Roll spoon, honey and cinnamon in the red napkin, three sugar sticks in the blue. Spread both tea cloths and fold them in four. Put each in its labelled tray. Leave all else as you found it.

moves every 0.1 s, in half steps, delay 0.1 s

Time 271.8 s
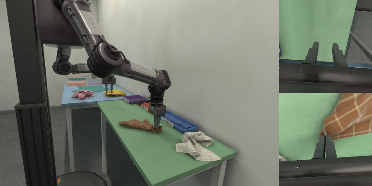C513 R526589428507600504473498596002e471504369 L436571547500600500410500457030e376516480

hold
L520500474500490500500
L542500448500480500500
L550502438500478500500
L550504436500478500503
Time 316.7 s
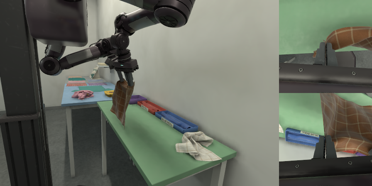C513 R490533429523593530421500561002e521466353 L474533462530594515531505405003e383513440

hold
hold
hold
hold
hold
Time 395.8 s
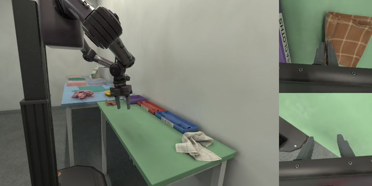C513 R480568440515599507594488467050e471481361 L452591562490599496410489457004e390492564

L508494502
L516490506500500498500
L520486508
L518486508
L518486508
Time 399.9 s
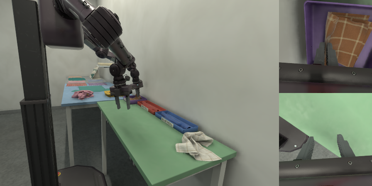C513 R480568440515599507594488467050e471481361 L499584583518598509412521458004e420484555

hold
L494496498
hold
hold
hold
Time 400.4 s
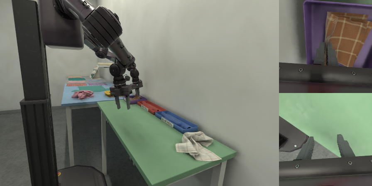C513 R480568440515599507594488467050e471481361 L498583583518598509412521458004e419484556

L496500500496500506500
L494498500494500512500
L500490508498498510500e556474458
L490498496496498512506e536482470
L474510480492500514500e520492480
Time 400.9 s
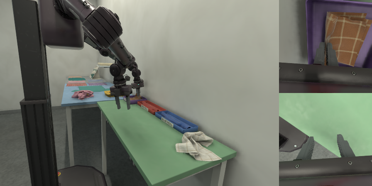C513 R480568440515599507594488467050e471481361 L498584584510599506411511456004e430479548

L482504482496502506516e500504496
Le486512506
L494494500502500498526
hold
L494494498500500496514e484516508
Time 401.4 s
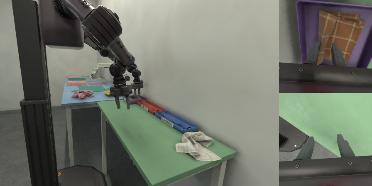C513 R480568440515599507594488467050e471480361 L496585582507600504410508457030e428481548

L496494496500500496500e480518508
L494496498502500498500e488510504
L496492498
L496490498
L496488498
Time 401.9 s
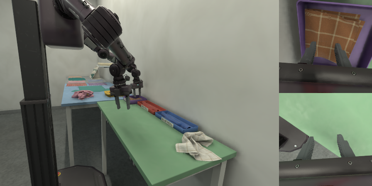C513 R480568440515599507594488467050e471481361 L496583582509599505410510457040e424485550

L496490500
L494484500500500498500
L494476496500500496500
L492474496
L492474496502500498500
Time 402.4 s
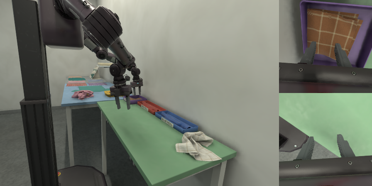C513 R480568440515599507594488467050e471481361 L496579582511599505410512457040e419487554

L494472496502500498500
L494474496500500496500
L494480498
hold
hold
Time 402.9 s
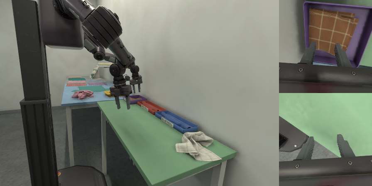C513 R480568440515599507594488467050e471481361 L495574582513599506411514457040e414488556

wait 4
L498498498
hold
hold
R498498496 L490482478500496500503
R498498494 L480468456500494500506
R498498492 L474464448500494500500
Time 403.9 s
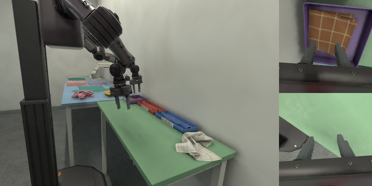C513 R480568440515599507594488467050e471480360 L494572578513599506412514455040e410491556

R498498490 L476468446500492500510
R500498490502502500500 L482476444498492500500
R502498492 L484486442498492500500
R502498492 L486492438498492500500
R502498492 L486496436496492502500
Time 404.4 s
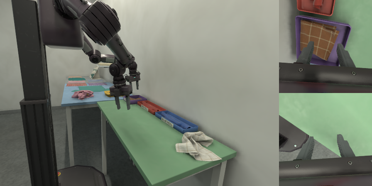C513 R481568437515599508593488466050e471478358 L489565563513599507415514449050e404497553

R502496492 L486498434496490504500
R504496492 L490500428498490504503
R504498490 L492498424498490504500e518486504
R504498490 L492498424498490502500e526462530
R504498490 L490500428498490504500e530462526
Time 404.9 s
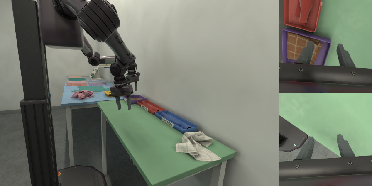C513 R482567435515599508593488466050e470476356 L487565543509599505420511441050e408496552

R506498490 L492500426496490504503e536470510
R506498490 L496498426496490504500e538474498
R506498490500500498503 L498498426496490504500e540480488
R504498490 L502498428496490504500e542484482
R504498490 L506498430496492502500e542486476
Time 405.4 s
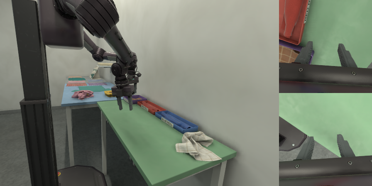C513 R484567432516598508593488466050e470473354 L486565523506600503426506433055e418490551

R506498490 L510500432498492502500e544482472
R506498488500500500504 L510504434498492502500e548478470
R508498486 L510510438498492504500e548476468
R508498486 L512512438498492504500e546476462
R506500488 L514516438498492502500e544478454
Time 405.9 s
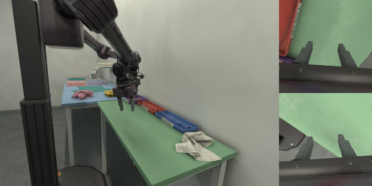C513 R487567429516598508593488466054e469470352 L490567504502600502431503427055e430484543

R508498488 L516518438498492502500e538486448
R508498486 L518520440498492502500e532496438
R508498486500500500503 L518518444498494502500
L510512466498496502500
R500498498
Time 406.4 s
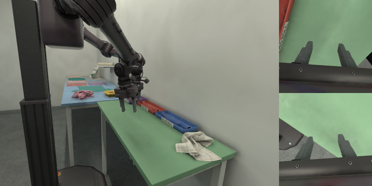C513 R489567425516598508593488466054e468467351 L495572488499600501436500423055e438483528

L496498502
hold
hold
hold
hold
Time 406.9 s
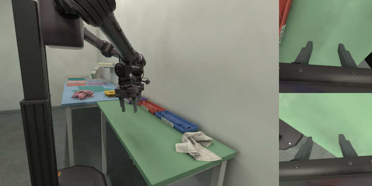C513 R489567425516598508593488466057e468467351 L495573488499600500437500423055e438483529

hold
hold
L498500504
hold
L496498502
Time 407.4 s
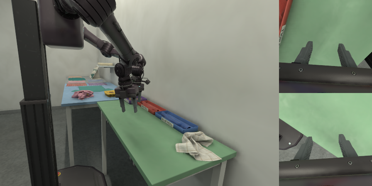C513 R489567425516598508593488466057e468467351 L495573488499600500437500423055e438483529

hold
hold
hold
B500497500
B500491500
B500484500
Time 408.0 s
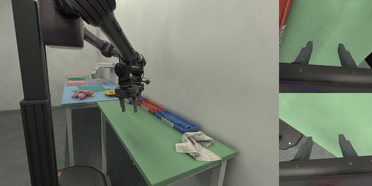C513 R490567424516598508593488466057e469467349 L496573487499600500437500423055e438483527

B500477500
L500498496 B500470500
B500465500
B500461500
B500456499
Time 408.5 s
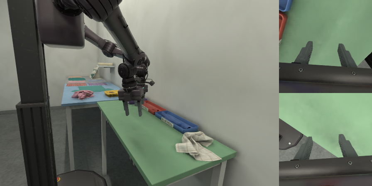C513 R498567408516598508593488466057e476467334 L503573471499600500437500423055e446483512

B500452499
B500449500
B500446500
B500444500
B500443500
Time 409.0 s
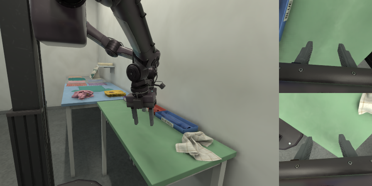C513 R510567382516598508593488466057e489467307 L516573445499600500437500423055e458483486

B500443500
B500443499
B500445499
B500446500
B500449500
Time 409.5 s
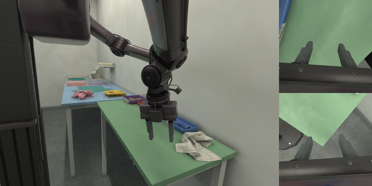C513 R524567353516598508593488466057e502468279 L530573416499600500436500423055e472483458

B500452500
B500456499
B500461499
B500466500
B500471500
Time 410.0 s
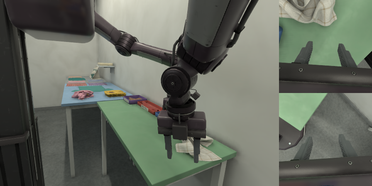C513 R534567332516598508593488466057e512468258 L540573395499600500436500423055e482483437

B500477500
B500484500
B500491500
hold
hold
